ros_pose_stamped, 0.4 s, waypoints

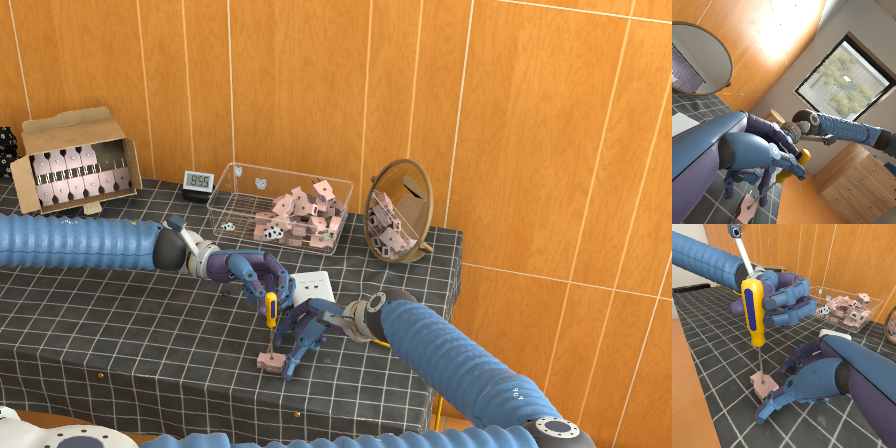R 676 -294 627, -31 57 -77, 88 47 -1, 37, tips 15 4 144, 15 78 142, 6 35 80, -9 31 70. L 674 -268 743, -80 -61 -2, -61 80 -3, 13, tips 17 -27 145, 24 -55 142, 7 -55 142, -9 -29 61. Camera -521 -616 1936, 76 15 -64, 22 -97 3
right_pose: {position: {x: 0.6762, y: -0.2940, z: 0.6272}, orientation: {x: -0.483, y: -0.806, z: -0.174, w: 0.295}}
right_gripper: {position: 0.0372}
right_thumb: {thumb_x: 0.0154, thumb_y: 0.0040, thumb_z: 0.1437}
right_index: {index_x: 0.0153, index_y: 0.0775, index_z: 0.1425}
right_middle: {middle_x: 0.0064, middle_y: 0.0347, middle_z: 0.0796}
right_ring: {ring_x: -0.0089, ring_y: 0.0313, ring_z: 0.0702}
left_pose: {position: {x: 0.6736, y: -0.2684, z: 0.7426}, orientation: {x: 0.218, y: -0.679, z: 0.234, w: 0.661}}
left_gripper: {position: 0.0131}
left_thumb: {thumb_x: 0.0173, thumb_y: -0.0268, thumb_z: 0.1448}
left_index: {index_x: 0.0240, index_y: -0.0551, index_z: 0.1423}
left_middle: {middle_x: 0.0071, middle_y: -0.0546, middle_z: 0.1425}
left_ring: {ring_x: -0.0088, ring_y: -0.0290, ring_z: 0.0614}

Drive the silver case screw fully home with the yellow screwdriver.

right_pose: {position: {x: 0.6765, y: -0.2933, z: 0.6273}, orientation: {x: -0.483, y: -0.806, z: -0.173, w: 0.295}}
right_gripper: {position: 0.0363}
right_thumb: {thumb_x: 0.0150, thumb_y: 0.0039, thumb_z: 0.1436}
right_index: {index_x: 0.0154, index_y: 0.0776, index_z: 0.1425}
right_middle: {middle_x: 0.0065, middle_y: 0.0345, middle_z: 0.0804}
right_ring: {ring_x: -0.0089, ring_y: 0.0314, ring_z: 0.0699}
left_pose: {position: {x: 0.6718, y: -0.2684, z: 0.7426}, orientation: {x: 0.270, y: -0.659, z: 0.285, w: 0.641}}
left_gripper: {position: 0.0001}
left_thumb: {thumb_x: 0.0183, thumb_y: -0.0565, thumb_z: 0.1414}
left_index: {index_x: 0.0213, index_y: -0.0401, index_z: 0.1363}
left_middle: {middle_x: 0.0053, middle_y: -0.0419, middle_z: 0.1352}
left_ring: {ring_x: -0.0088, ring_y: -0.0294, ring_z: 0.0611}
